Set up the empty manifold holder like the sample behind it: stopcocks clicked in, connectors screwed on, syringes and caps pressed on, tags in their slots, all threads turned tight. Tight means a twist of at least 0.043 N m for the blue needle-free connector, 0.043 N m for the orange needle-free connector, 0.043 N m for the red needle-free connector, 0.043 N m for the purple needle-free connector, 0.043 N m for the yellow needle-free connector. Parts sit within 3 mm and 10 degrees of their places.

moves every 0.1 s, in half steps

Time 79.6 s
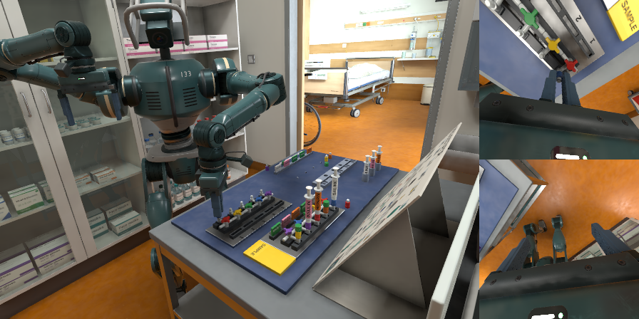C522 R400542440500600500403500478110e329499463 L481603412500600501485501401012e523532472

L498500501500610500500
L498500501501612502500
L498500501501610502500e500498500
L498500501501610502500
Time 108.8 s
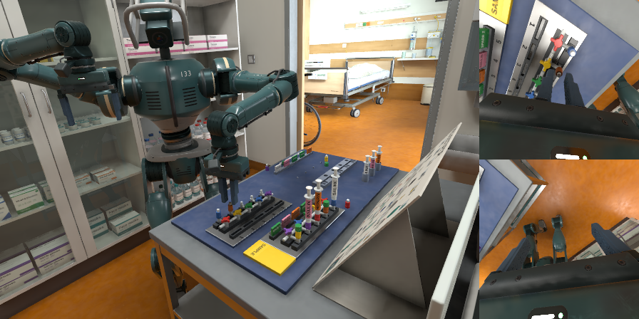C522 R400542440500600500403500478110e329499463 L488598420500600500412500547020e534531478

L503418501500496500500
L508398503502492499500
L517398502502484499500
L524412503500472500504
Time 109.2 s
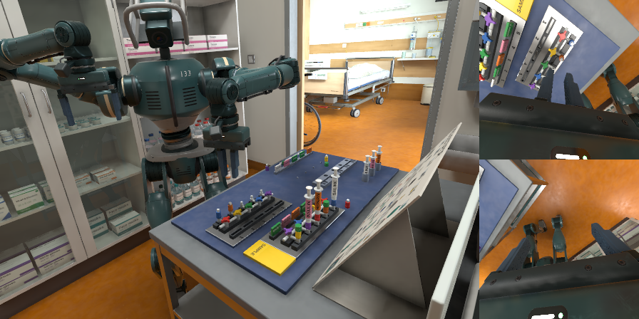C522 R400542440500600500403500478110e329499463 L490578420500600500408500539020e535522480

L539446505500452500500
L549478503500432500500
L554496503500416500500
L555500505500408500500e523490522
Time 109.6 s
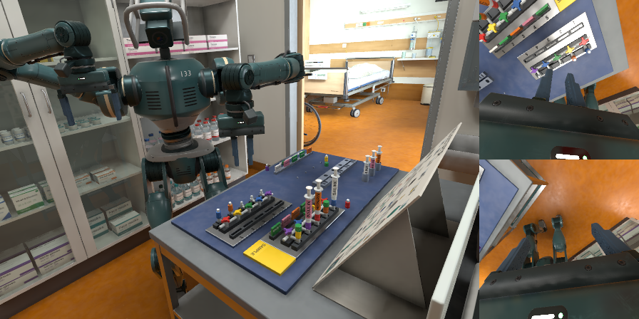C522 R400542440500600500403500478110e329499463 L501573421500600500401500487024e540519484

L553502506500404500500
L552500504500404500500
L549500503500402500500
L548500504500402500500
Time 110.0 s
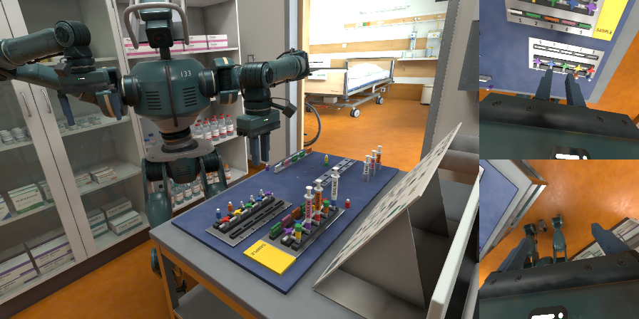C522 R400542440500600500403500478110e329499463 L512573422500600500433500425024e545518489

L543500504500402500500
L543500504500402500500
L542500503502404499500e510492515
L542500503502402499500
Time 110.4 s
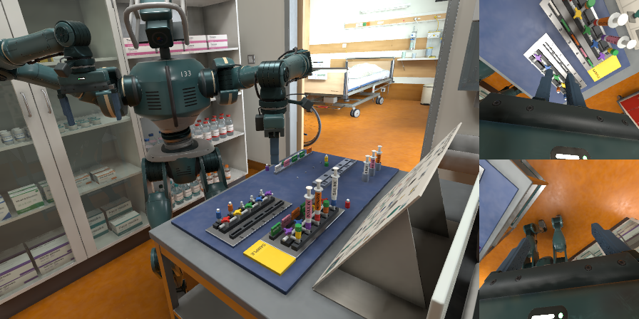C522 R400542440500600500403500478110e329499463 L520573423500600501490500400024e548517493

L540500504499402498500
L541500505499402498500
L540500504500404500500
L539500505500402500500
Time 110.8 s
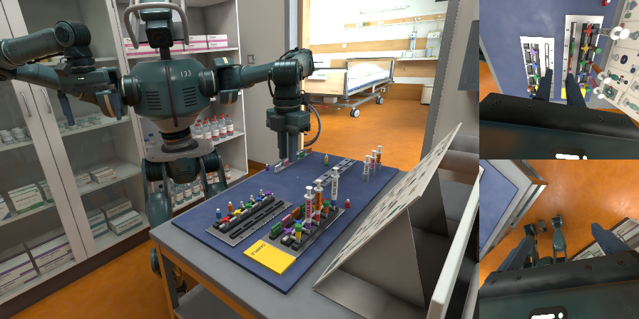C522 R400542440500600500403500478110e329499463 L528573424500600501558500418024e550517496

L539500505500402500500e508490516
L540500504499402498500e507490512
L539500502499402498500
L540500504500402500500
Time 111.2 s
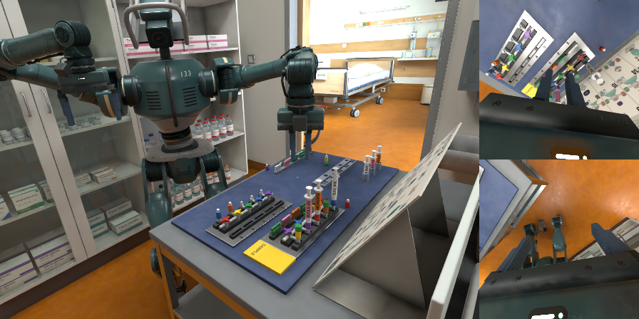C522 R400542440500600500403500478110e329499463 L538573425500600501599500486024e551516498

L540500504500402500500
L542500503500402500500
L543500504499402498500
L543500504499402498500
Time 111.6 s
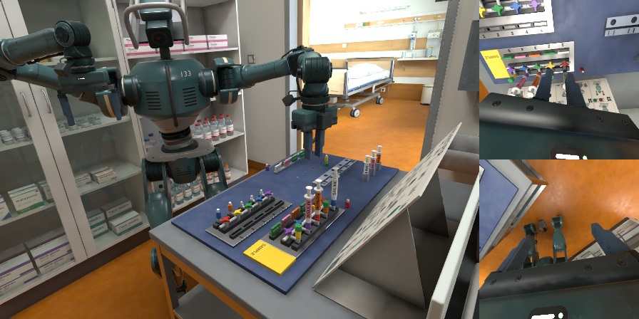C522 R400542440500600500403500478110e329499463 L546573426500600501588500547024e553516500

L545500503500402500500
L547500503500404500500e501492506
L550500505500402500500
L552498504499404498500
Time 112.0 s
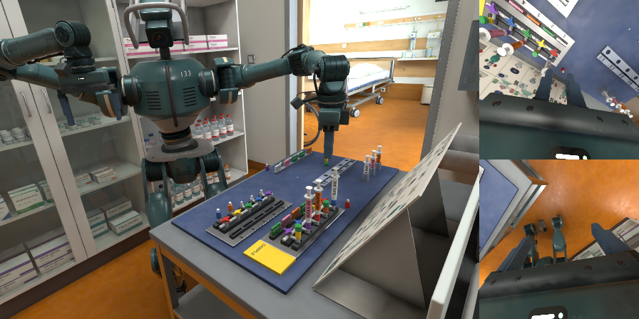C522 R400542440500600500403500478110e329499463 L556573427500600500535500594024e554515502

L553500506500410500500
L552504504500416500500
L548516504500428500500
L542534503502442499500
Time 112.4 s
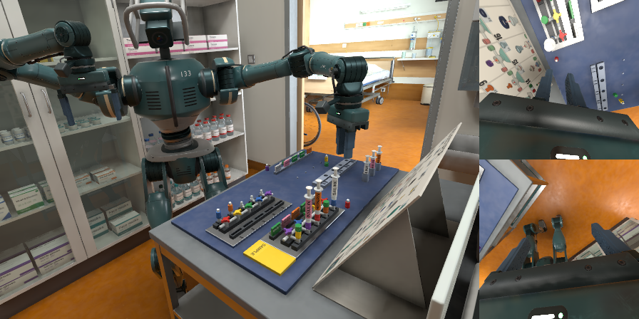C522 R400542440500600500403500478110e329499463 L568575428500600500470500595024e554516502

L532566501502460499500
L521596500499476498500
L512604501499488498500
L505594502500494500500
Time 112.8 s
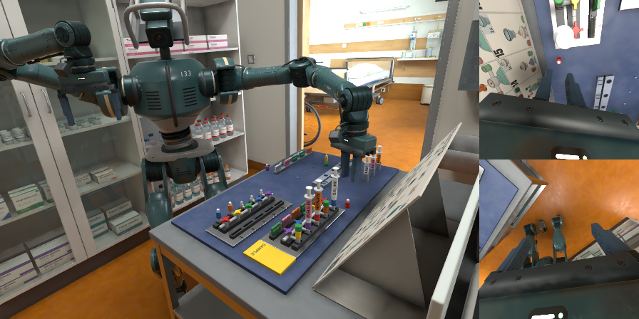C522 R400542440500600500403500478110e329499463 L572594429501600501455499589024e554524500

L502572499
L500552500
L499532498
L499516498
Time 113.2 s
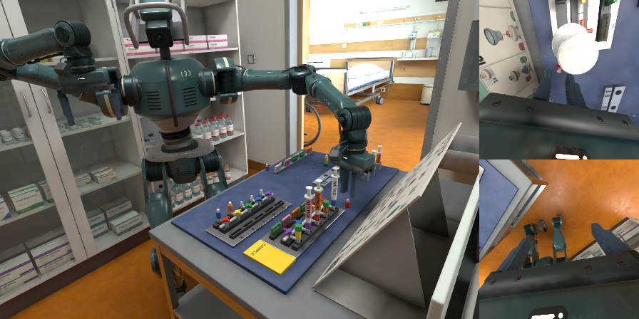C522 R400542440500600500403500478110e329499463 L572604429500600501454499589024e553530498

L500506500
hold
hold
hold
L499510498
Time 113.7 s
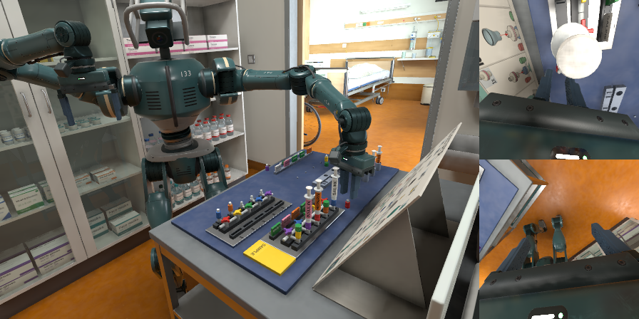C522 R400542440500600500403500478110e329499463 L572605429500600501454499589024e553530498

L497524499
L497532499
L500530500
L500520500
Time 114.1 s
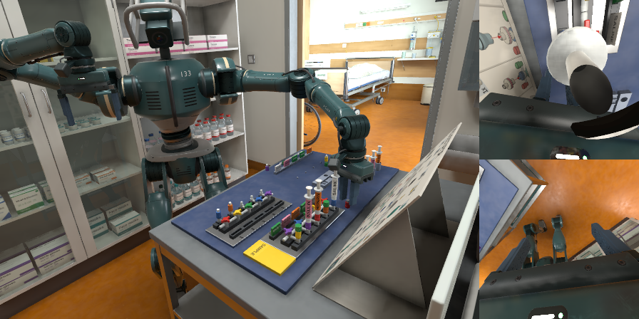C522 R400542440500600500403500478110e329499463 L572610429500600501454499589024e553533497

L500512500
hold
hold
L500500500500500500497
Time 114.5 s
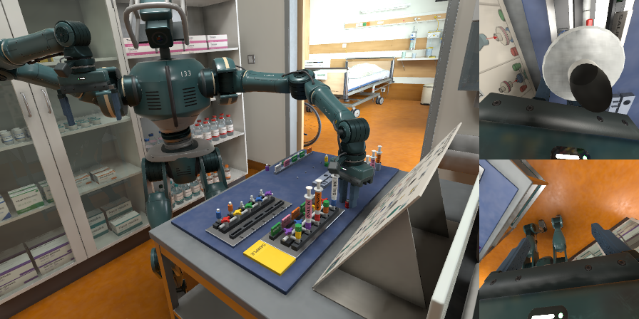C522 R400542440500600500403500478110e329499463 L572612429500600501454499589024e552534497

hold
L500500500500500500497
hold
L500500500500500500497
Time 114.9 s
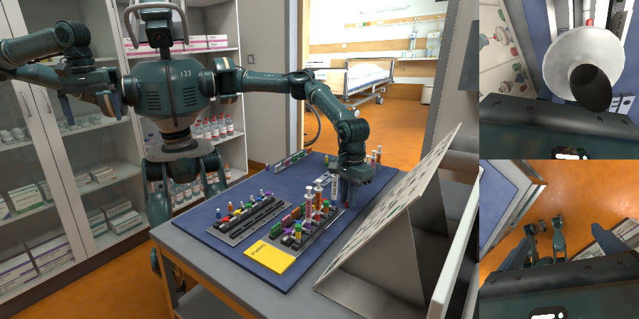C522 R400542440500600500403500478110e329499463 L572612429500600501454499589018e552534497

hold
L500500500500500500497
hold
L500500500500500500497
hold
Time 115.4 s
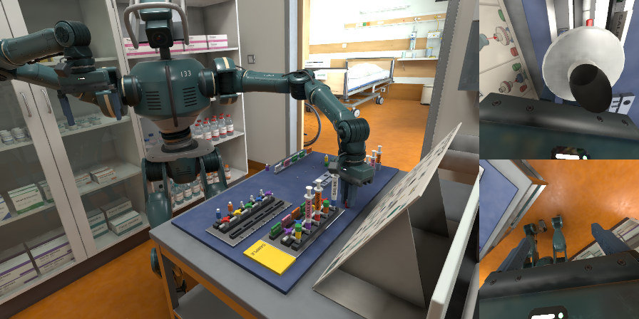C522 R400542440500600500403500478110e329499463 L572612429500600501454499589012e552534497

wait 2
L500494500
L500482500
L500458500
L497432499e506460511
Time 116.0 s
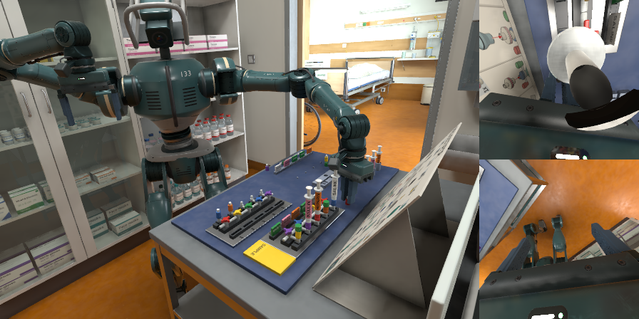C522 R400542440500600500403500478110e329499463 L572609428500600501454499589012e553532498

L489402501500498500500
L479384502
L460382501500498500500
L439390500
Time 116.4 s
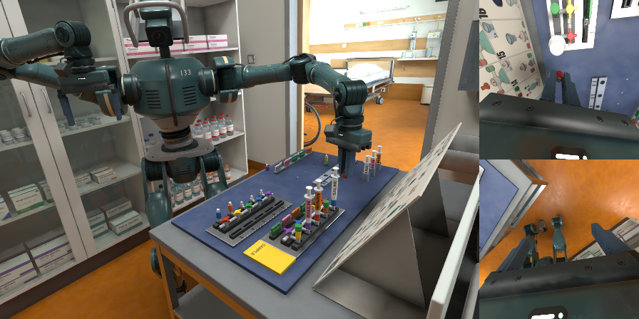C522 R400542440500600500403500478110e329498463 L567585428500600500453500588012e555520502

L412416501500498500500
L390446501
L377474502501498502500e486472491
L371492500501496502500
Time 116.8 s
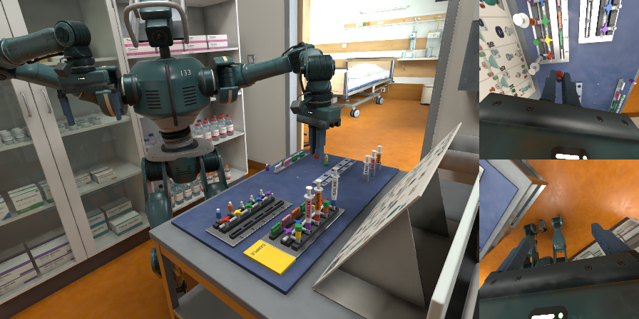C522 R400542440500600500403500478110e329498463 L545572428500600500452500588012e554513503

L368500502
L367502500501498502500
L371510500501496502500
L373522499
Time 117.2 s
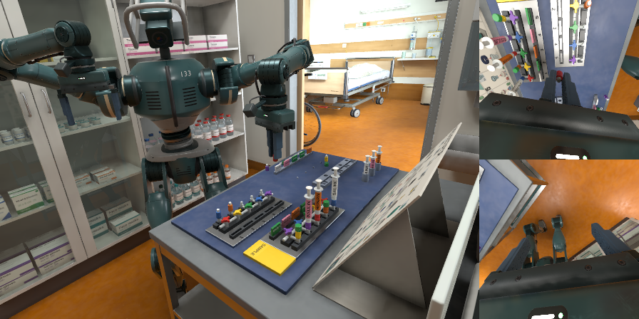C522 R400542440500600500403500478110e329499463 L517572428500600500450500586012e548510496

L387550501500498500500
L410576500500498500500e465518455
L441590499e474528464
L468588499e484534474
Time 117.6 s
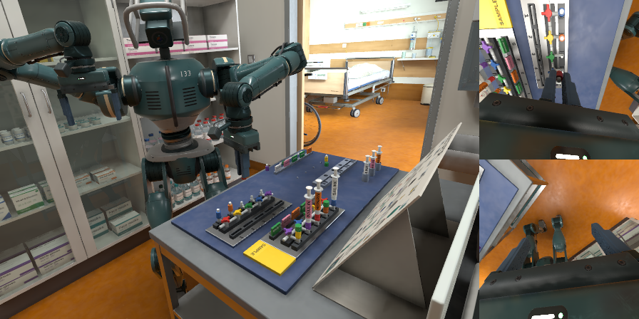C522 R400542440500600500403500478110e329499463 L497586428500600501448500586012e541513486

L487574500e492530484
L495554498
L499532498498498501500
L500516500
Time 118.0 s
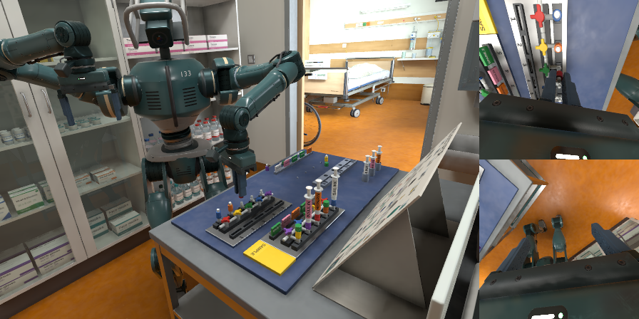C522 R400542440500600500403500478110e329499463 L495598428500600501448499586012e539518484

hold
hold
hold
L500502500
L500506500
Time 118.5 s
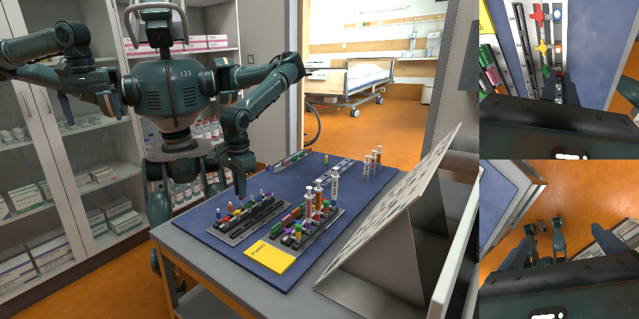C522 R400542440500600500403500478110e329499463 L495599428500600500448500585012e539519484

L500512500
L499512498
L499512498
L500512500500506500500
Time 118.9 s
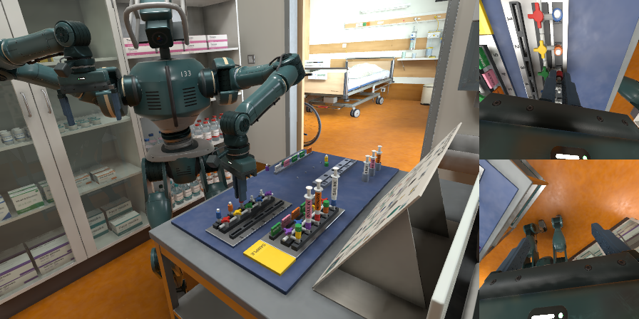C522 R400542440500600500403500478110e329499463 L495602428500600500448500585012e539520483

L500508500500530500500
L500502500500558500500
L500502500500584500500
L500502500500602500500
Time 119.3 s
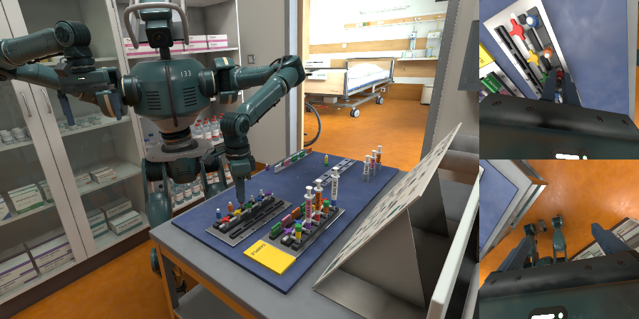C522 R400542440500600500403500478110e329499463 L495602428500600500493500600012e539521483

L500502500500610500500
L500502500500610500500
L500502500500610500500e499504498
L501502497500610500500
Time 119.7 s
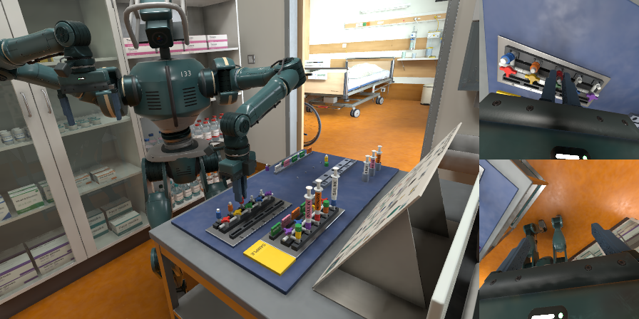C522 R400542440500600500403500478110e329499463 L495602428500600500559500581012e540523483

L501502497500610500500
L499502498500610500500
L499502498500610500500
L499502498501610502500e500502500
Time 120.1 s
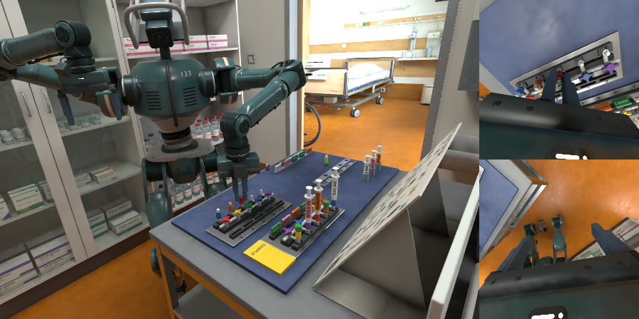C522 R400542440500600500403500478110e329499463 L496602428500600501600500503012e540524483

L499502498499610503500
L499502498498610501500
L498502496498610501500
L498500496500610500500
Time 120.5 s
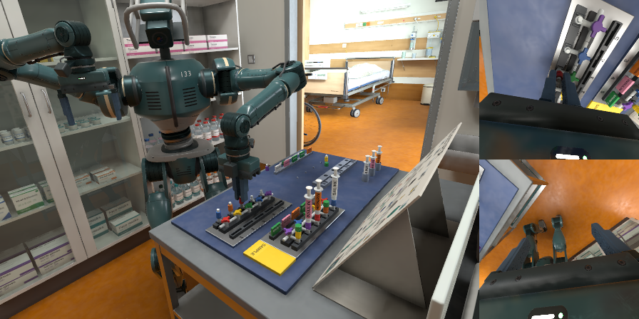C522 R400542440500600500403500478110e329499463 L496602428500600500572500430012e541525484

L496500497500610500500
L497500499500610500500e500500500
L497500499499610503500
L497500499501610502500
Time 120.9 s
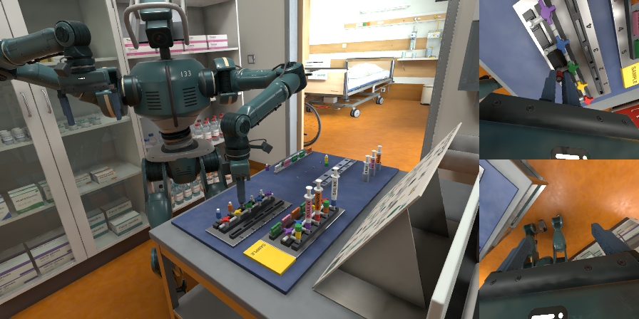C522 R400542440500600500403500478110e329499463 L496603428500600500500500400012e541526484

L497500499501610502500
L497500499500610500500e500500500
L497500499500608500500
L497500499501610502500
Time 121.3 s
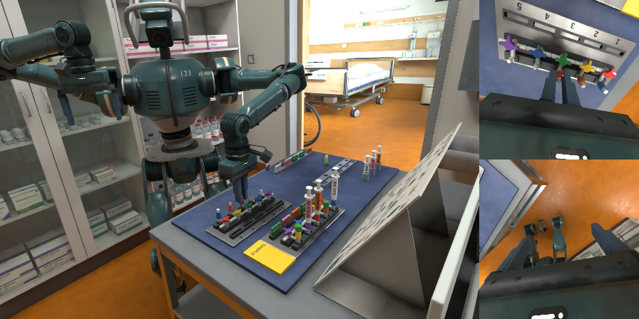C522 R400542440500600500403500478110e329498463 L496603428500600500428500431012e541527484

L498500501501610502500
L498500501501610502500
L498500501500610500500e501496502
L498498501500608500500
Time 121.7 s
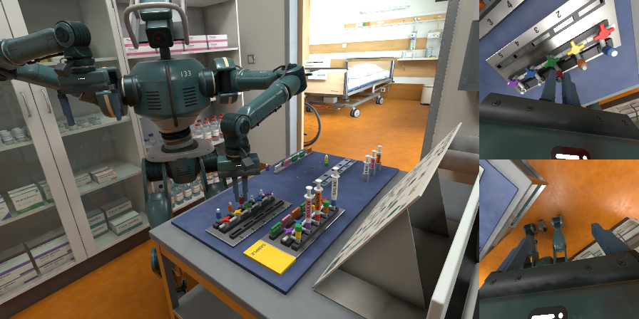C522 R400542440500600500403500478110e329499463 L496603428500600500400500494012e541528484

L498498501500596500500
L498498501501576502500
L498498501500544500500
hold
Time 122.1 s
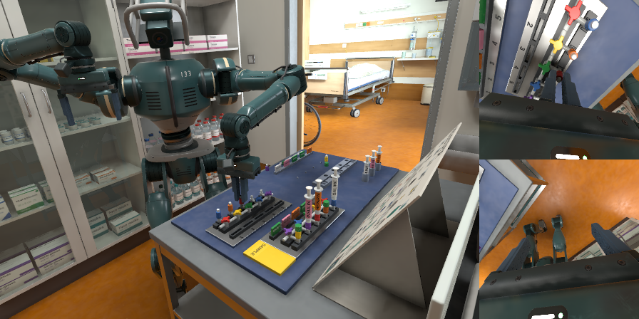C522 R400542440500600500403500478110e329499463 L496603428500600500412500548012e541528484

hold
L500498500501500502508
hold
L500500500500498500500
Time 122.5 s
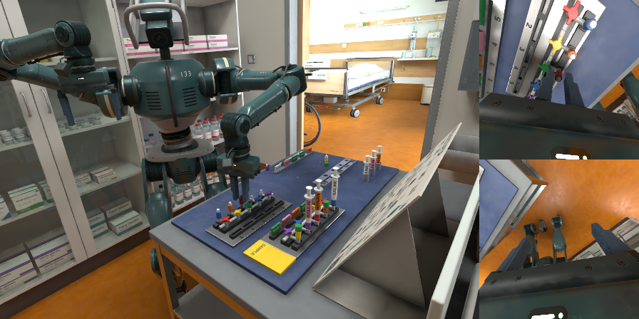C522 R400542440500600500403500478110e329499463 L495602428499600500412499548020e541528484

hold
L501500502500494500500
L501500502500472500500
L500500500500444500500
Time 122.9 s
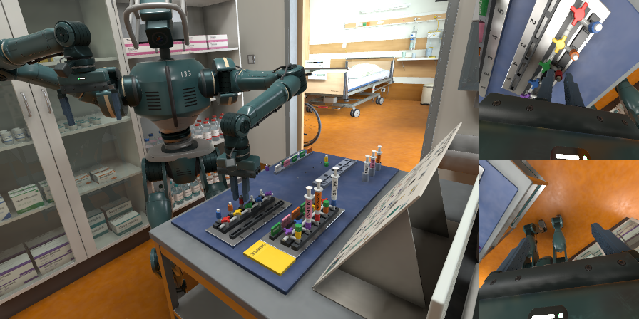C522 R400542440500600500403500478110e329499463 L495603428499600500406499535020e541528484

L500500500500418500500
L500500500500402500500
L500500500500394500500e495492496
L500500500500392500500
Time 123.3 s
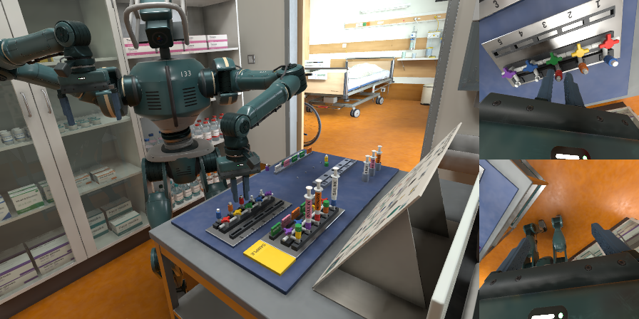C522 R400542440500600500403500478110e329499463 L495603428500600500406500465020e541528484

L500500500500394500500
L500500500500392500500
L500500500500392500500
L500500500500394500500e496490497
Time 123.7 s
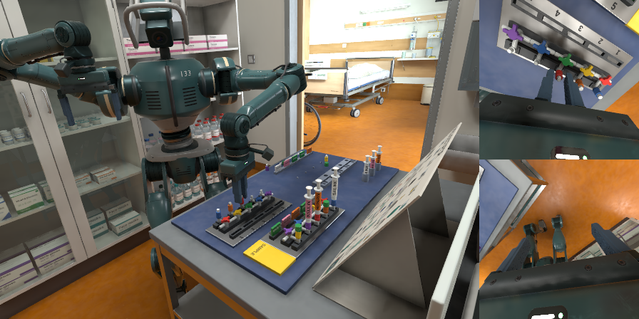C522 R400542440500600500403500478110e329499463 L495603428500600500459500409020e541527484

L500500500500392500500
L499498498500392500500
L500500500500394500500
L500500500500392500500
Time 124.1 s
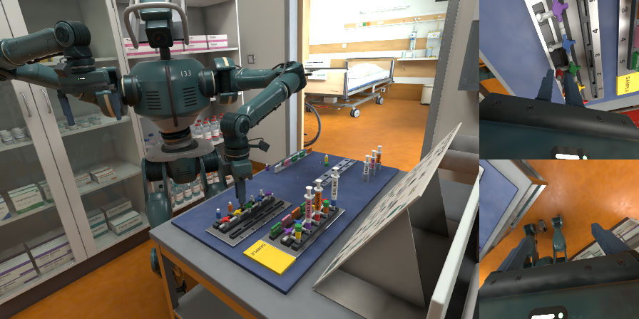C522 R400542440500600500403500478110e329499463 L495603428500600500535500406020e541526484

L500500500500392500500
L500500500500392500500
L500500500500392500500e496492497
L500500500500392500500
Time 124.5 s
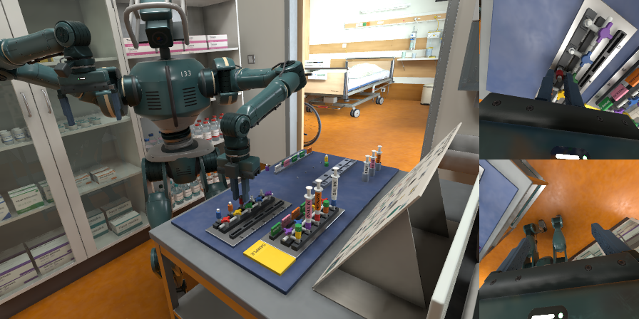C522 R400542440500600500403500478110e329499463 L495603428500600501592501460020e540525484

L500500500500392500500
L500500500500394500500
L500500500500392500500
L500500500499396498500
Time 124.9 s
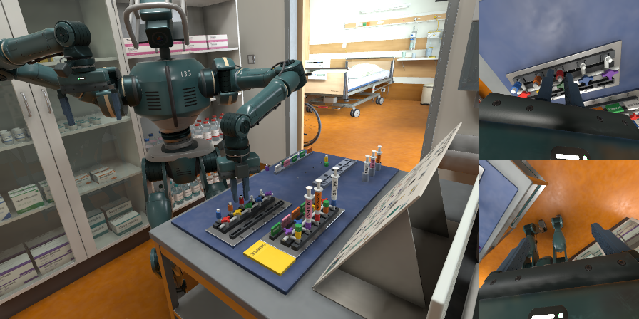C522 R400542440500600500403500478110e329499463 L495603428499600500593501536020e540524484

L500500500499408498500e497490499
L500500500500426500500
L500500500500458500500
L500500500500484500500
